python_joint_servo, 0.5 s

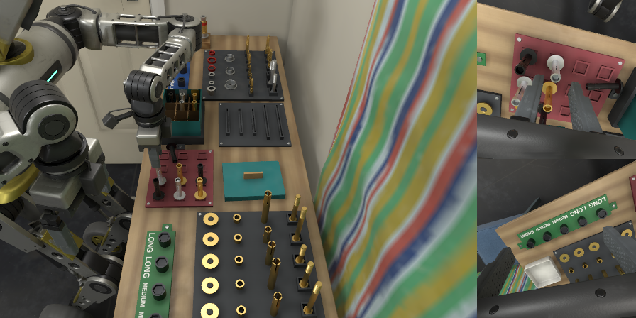R joints 128 68 -94 112 -64 113 -132, 342 -306 270, 0 0 -100, 0 100 0, 110. L joints 88 14 -83 110 -90 97 -72, 336 -8 99, 0 1 -100, -21 98 1, 32. Torso joints 337. Base. Camera 619 -617 777, -9 68 -72, 99 17 4
right.servo_j([2.229, 1.188, -1.649, 1.951, -1.124, 1.964, -2.297])
right.gripper.move(0.110)
left.servo_j([1.534, 0.251, -1.452, 1.918, -1.566, 1.694, -1.263])
left.gripper.move(0.032)
torso.move(0.337)
base.move(0.000, 0.000, 0.000)

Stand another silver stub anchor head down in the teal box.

left.servo_j([1.501, 0.261, -1.475, 1.925, -1.603, 1.661, -1.278])
left.gripper.move(0.026)
